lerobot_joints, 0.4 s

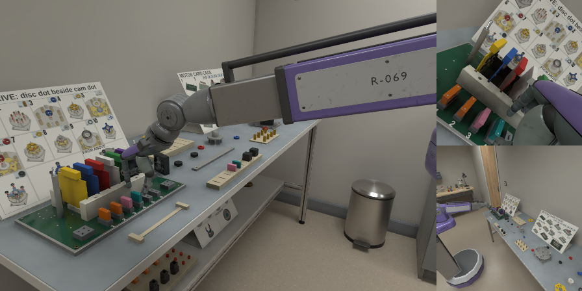R joints 5 76 107 -7 -37 11, 736 -56 61, 3 -1 -100, 98 -20 3, 16, tips 15 23 121, 15 75 123, 7 33 72, -8 29 67, -17 30 59. Torso joints 704. Base. Camera 336 520 394, 30 -90 -32, -95 -32 2
{"j1.pos": 4.8, "j2.pos": 75.6, "j3.pos": 107.2, "j4.pos": -7.3, "j5.pos": -37.1, "j6.pos": 11.3, "grip.pos": 17, "thumb_x.pos": 15.1, "thumb_y.pos": 22.6, "thumb_z.pos": 121.5, "index_x.pos": 15.0, "index_y.pos": 74.9, "index_z.pos": 122.9, "middle_x.pos": 6.8, "middle_y.pos": 32.6, "middle_z.pos": 71.6, "ring_x.pos": -7.9, "ring_y.pos": 28.7, "ring_z.pos": 66.9, "little_x.pos": -17.4, "little_y.pos": 30.4, "little_z.pos": 58.6, "t1.pos": 704.3, "forward.pos": 0.0, "left.pos": 0.0, "turn_left.pos": 0.0}

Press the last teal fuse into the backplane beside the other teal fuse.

{"j1.pos": 10.5, "j2.pos": 78.6, "j3.pos": 79.2, "j4.pos": -1.2, "j5.pos": -39.7, "j6.pos": 1.9, "grip.pos": 21, "thumb_x.pos": 15.1, "thumb_y.pos": 20.4, "thumb_z.pos": 121.5, "index_x.pos": 15.0, "index_y.pos": 75.1, "index_z.pos": 122.9, "middle_x.pos": 6.2, "middle_y.pos": 35.7, "middle_z.pos": 85.7, "ring_x.pos": -8.7, "ring_y.pos": 30.5, "ring_z.pos": 75.9, "little_x.pos": -17.5, "little_y.pos": 32.1, "little_z.pos": 70.5, "t1.pos": 704.3, "forward.pos": 0.0, "left.pos": 0.3, "turn_left.pos": 0.0}
